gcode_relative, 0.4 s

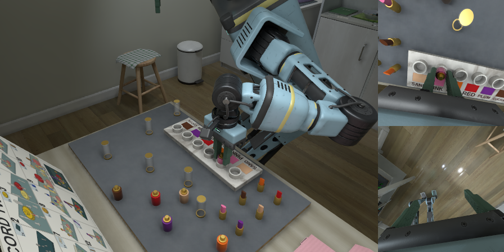R 438 -345 246, 0 0 -100, 0 -100 0, 110. L 252 515 59, -1 0 -100, 57 -82 0, 25. Base. Camera 384 1123 614, -5 -81 -59, -100 6 0

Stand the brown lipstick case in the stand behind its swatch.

T2 G91 G1 X0.1 Y0.0 Z5.4 A0.0 B0.0 C0.0 S38.4
